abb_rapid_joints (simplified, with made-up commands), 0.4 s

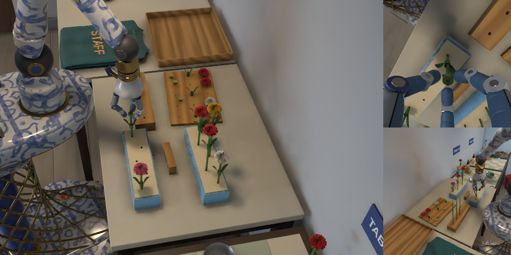R joints 14 6 -32 137 5 39 -35, 269 -208 176, 0 0 -100, 97 -26 0, 22, tips 0 -19 146, 17 10 146, -16 10 147. Torso joints 566. Base. Camera -184 -1195 1225, 40 57 -72, 84 -54 4
MoveAbsJ [14.2,5.7,-31.8,136.8,4.9,38.5,-34.9], v10, fine, tool0;
g_MoveTo 22.3;
Set_thumb [0.0,-19.0,146.4];
Set_index [16.9,9.6,146.5];
Set_middle [-16.2,9.9,146.6];
Set_torso [565.9];
Set_base [0.0,0.0,0.0];

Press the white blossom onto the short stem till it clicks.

MoveAbsJ [10.9,2.0,-29.9,133.0,1.5,45.3,-27.4], v100, fine, tool0;
g_MoveTo 50.7;
Set_thumb [0.0,-33.4,146.4];
Set_index [29.1,16.7,146.5];
Set_middle [-28.5,17.1,146.5];
